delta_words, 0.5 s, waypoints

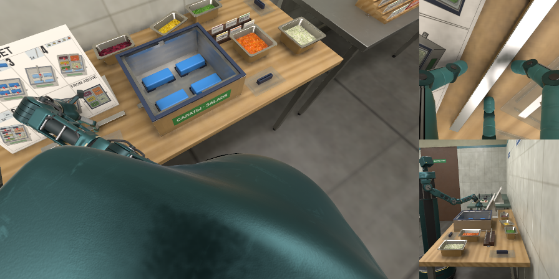R -491 625 321, -2 100 3, 52 3 -85, 72, tips 0 -44 153, 38 22 153, -38 22 152. Base. Camera 645, 0 91 41, 100 0 0

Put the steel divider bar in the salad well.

R down 5 tipaway 0 close 17t500511500i490494500m509495500 B500500500
